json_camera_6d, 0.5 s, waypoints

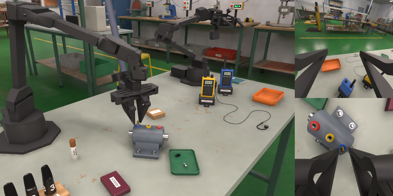R -35 69 745, 1 92 39, -81 24 -54, 21. L 429 -342 1132, 43 57 -70, -88 11 -46, 66. Camera 1250, 0 -92 -39
{"right": {"position": [-0.035, 0.069, 0.745], "rotation": [0.588, 0.315, -0.745, -0.809, 0.235, -0.539], "gripper": 0.021}, "left": {"position": [0.429, -0.342, 1.132], "rotation": [0.185, -0.816, -0.547, -0.881, 0.108, -0.460], "gripper": 0.066}}

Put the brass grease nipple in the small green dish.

{"right": {"position": [-0.031, 0.070, 0.745], "rotation": [-0.325, 0.372, -0.870, -0.946, -0.121, 0.302], "gripper": 0.021}, "left": {"position": [0.429, -0.342, 1.132], "rotation": [0.185, -0.817, -0.546, -0.881, 0.108, -0.460], "gripper": 0.066}}
